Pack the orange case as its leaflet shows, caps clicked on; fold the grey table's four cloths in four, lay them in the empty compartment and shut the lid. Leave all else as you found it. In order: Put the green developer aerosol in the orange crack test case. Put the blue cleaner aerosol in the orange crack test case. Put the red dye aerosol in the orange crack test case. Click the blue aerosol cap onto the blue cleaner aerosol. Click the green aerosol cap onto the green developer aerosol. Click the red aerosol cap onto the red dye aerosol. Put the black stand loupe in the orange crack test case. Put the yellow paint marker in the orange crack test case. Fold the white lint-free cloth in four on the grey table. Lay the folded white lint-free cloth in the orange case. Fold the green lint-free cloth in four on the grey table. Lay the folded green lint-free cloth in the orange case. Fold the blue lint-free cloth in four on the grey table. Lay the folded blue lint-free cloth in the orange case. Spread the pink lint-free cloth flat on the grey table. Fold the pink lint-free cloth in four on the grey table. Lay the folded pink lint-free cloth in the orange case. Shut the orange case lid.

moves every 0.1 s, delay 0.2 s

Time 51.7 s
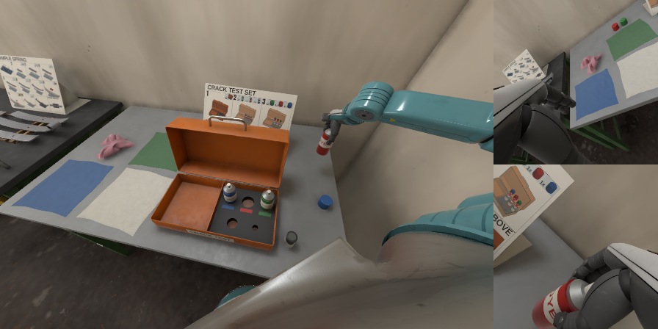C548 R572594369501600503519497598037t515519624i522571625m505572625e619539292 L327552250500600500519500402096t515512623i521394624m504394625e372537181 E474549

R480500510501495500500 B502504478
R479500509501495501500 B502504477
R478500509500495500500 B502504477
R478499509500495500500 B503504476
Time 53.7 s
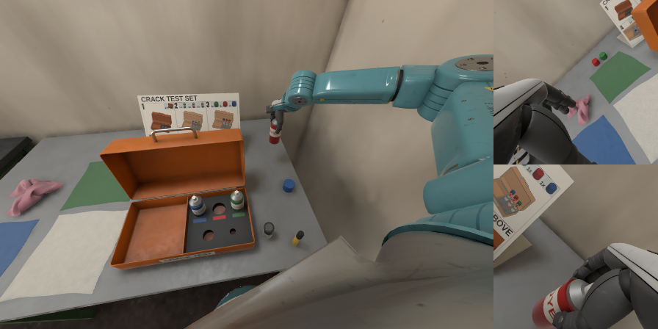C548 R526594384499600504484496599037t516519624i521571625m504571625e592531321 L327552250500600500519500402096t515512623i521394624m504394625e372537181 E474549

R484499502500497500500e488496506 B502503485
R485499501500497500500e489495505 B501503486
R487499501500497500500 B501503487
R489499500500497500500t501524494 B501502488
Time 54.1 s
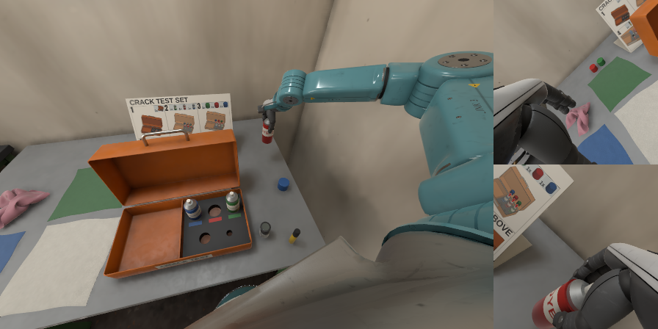C548 R519594385499600503479497598037t516519624i521571625m504571625e586530324 L327552250500600500519500402096t515512623i521394624m504394625e372537181 E474549

R490500500 B501501489
R491500501500499500500 B501501491
R492500501500498500500 B501502493
R494499500 B501502494
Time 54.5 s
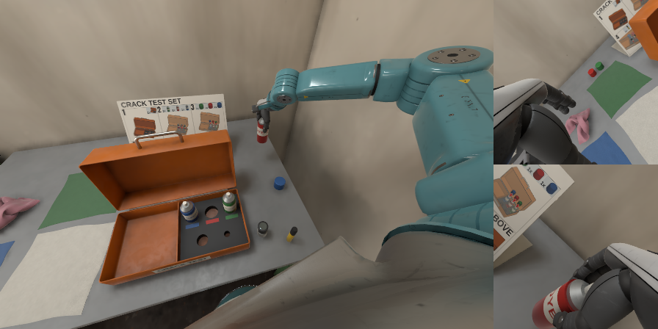C548 R514594385499600503475497597037t516519624i521571625m504571625e583529325 L327552250500600500519500402096t515512623i521394624m504394625e372537181 E474549

R496499500 B500501495
R497499500
B500500499
hold
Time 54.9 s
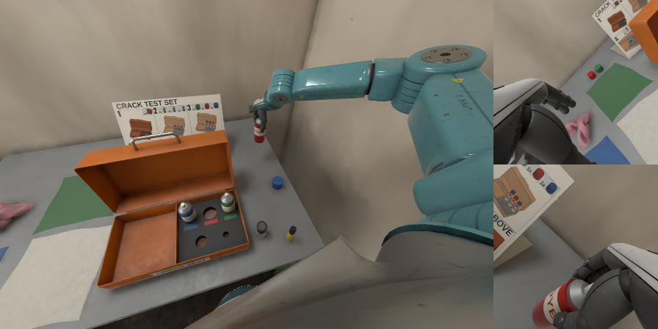C548 R511594386499600503473497596037t516519624i521571625m504571625e581529326 L327552250500600500519500402096t515512623i521394624m504394625e373537181 E474549

hold
R500500500
hold
hold
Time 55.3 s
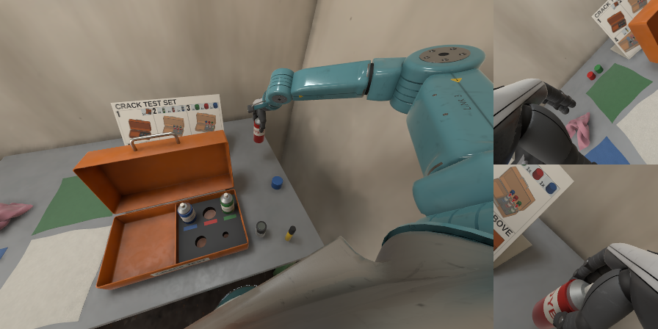C548 R510594385499600503473497596037t516519624i521571625m504571625e580529326 L327551250500600500519500402096t515512623i521394624m504394625e372537181 E474549

R500499499
R501498492
R503497483
R505496474500501500500
R507496467
R507495461500501500500
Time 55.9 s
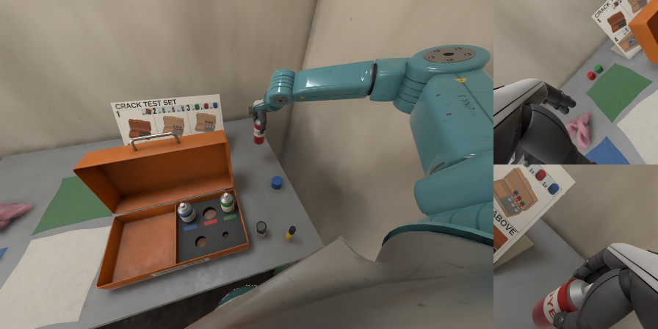C548 R511593382499600503473497596037t516519624i521571625m504571625e582529325 L327552250500600500519500402096t515512623i521394624m504394625e372537181 E474549

R507495458500501500500
R505495457500502500500
R501495456499504500500
R492496457499508499500t500524494i500485496e492494505
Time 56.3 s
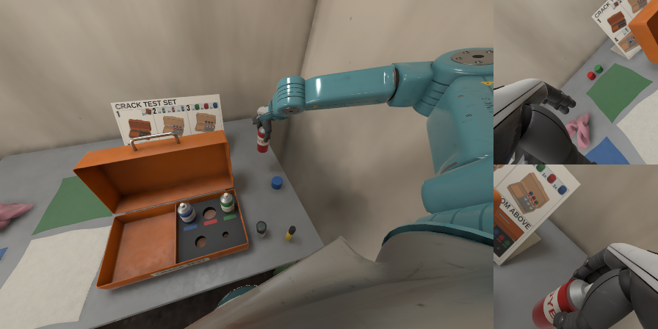C548 R514592366499600504475496597037t515519624i521571625m504571625e590529321 L327551250500600500519500402096t515512623i521394624m504394625e372537181 E474549

R485497459499512499500e475491513
R480498461499514499500e463489518
R478498461500515500500
R477498461500515500500
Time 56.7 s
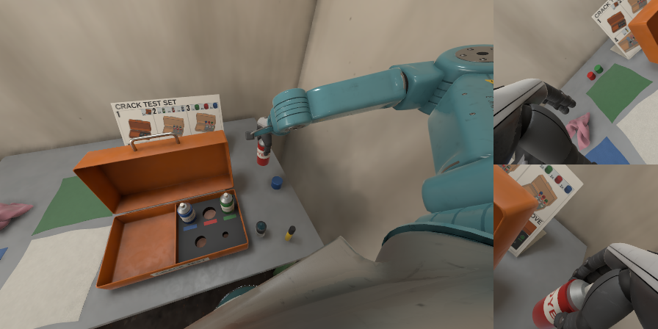C548 R512590349499600504485496599037t514519624i522571625m504572625e588527323 L327551250500600500519500402096t515512623i521394624m504394625e372537181 E474549

R476499462499514499500
R473499467499510499500t503524494m500491497
R469499473e447491504
R467500479500499500500e453486500
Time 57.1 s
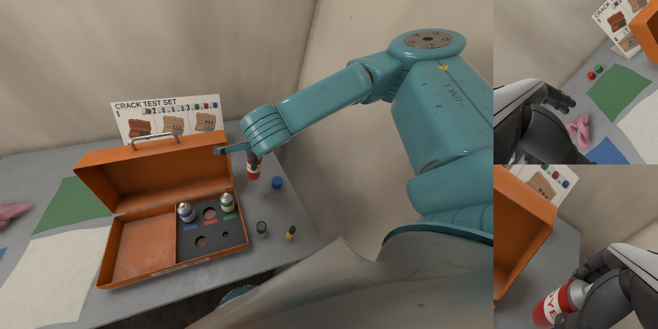C548 R502589332500600504507496600037t514519624i522571625m504572625e567524329 L327551250500600500519500402096t515512623i521394624m504394625e372537181 E474549

R465500484500496500500e458491497
R464500486500494500500e464498497
R463500487499493500500e465501495
R464500487499493500500
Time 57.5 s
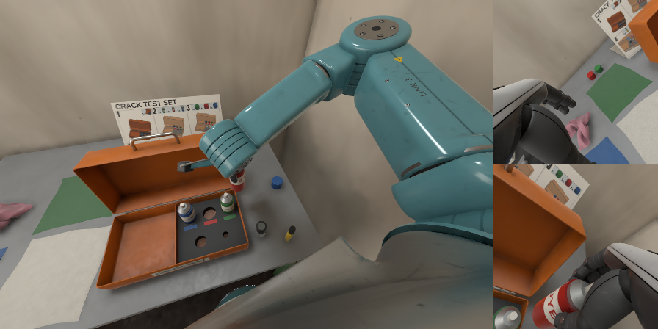C548 R489589323501600504508496600037t514519624i522571625m504572625e547521330 L327552250500600500519500402096t515512623i521394624m504394625e372537181 E474549

R464501488500493501500
R466506489500494501500
R471512490500495500500
R481519493500496500500
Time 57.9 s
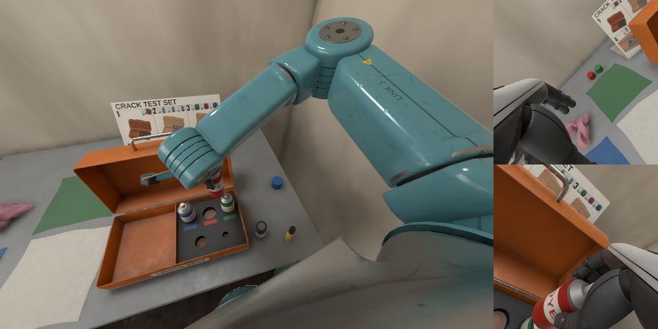C548 R473590317500600503498497600037t514519624i522571625m504572625e533522327 L327551250500600500519500402096t515512623i521394624m504394625e372537181 E474549

R491524497t504524494
R498526499500500501500
R500526500e497522501
R500527500
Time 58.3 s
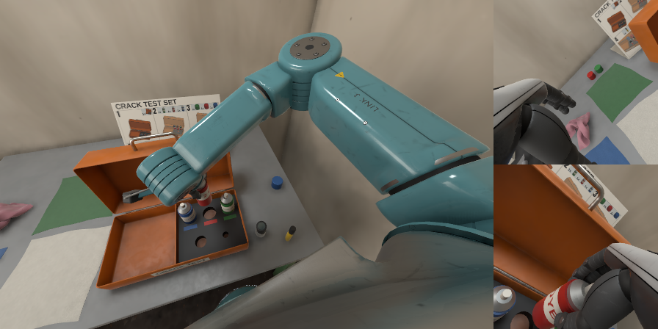C548 R465597314501600503493497600037t515519624i522571625m504571625e524527325 L327552250500600500519500402096t515512623i521394624m504394625e372537181 E474549

R500527500
R500525500
R501523499
R500519500
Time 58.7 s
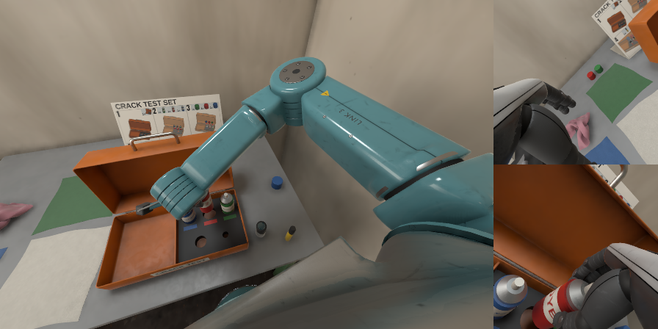C548 R464609314500600503493497600037t516519624i522571625m504571625e522535325 L327551250500600500519500402096t515512623i521394624m504394625e372537181 E474549

R500514500
R500507500
Rt501524495m500492498
hold
